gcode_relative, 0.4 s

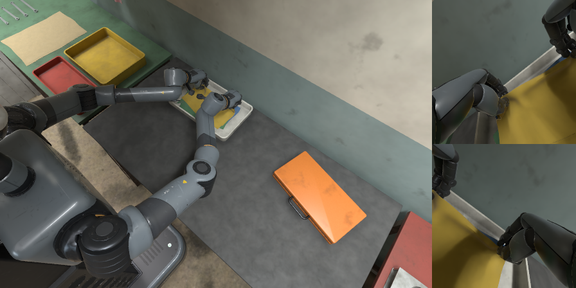R 776 -5 50, 22 -1 -97, 97 2 22, 0, tips 17 35 122, 24 49 124, 6 45 121, -13 42 58. L 763 172 52, 22 0 -98, -98 -1 -22, 0, tips 19 -46 120, 25 -61 125, 6 -54 123, -13 -42 58. Base. Camera 194 -430 977, 36 32 -88, 67 -74 0

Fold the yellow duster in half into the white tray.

T1 G91 G1 X0.0 Y0.0 Z0.0 A0.0 B0.0 C0.0 S20.8
T1 M100 (thumb) -0.7 -11.6 2.6
T1 M100 (index) 1.2 12.2 0.1
T1 M100 (middle) 0.0 10.8 0.9
T1 M100 (ring) 0.0 -1.2 4.3
T2 G91 G1 X4.1 Y-0.2 Z3.4 A0.0 B0.0 C0.0 S21.5
T2 M100 (thumb) -0.8 13.6 3.1
T2 M100 (index) 0.0 -8.1 1.9
T2 M100 (middle) 0.0 -8.2 1.5
T2 M100 (ring) 0.4 1.1 5.8
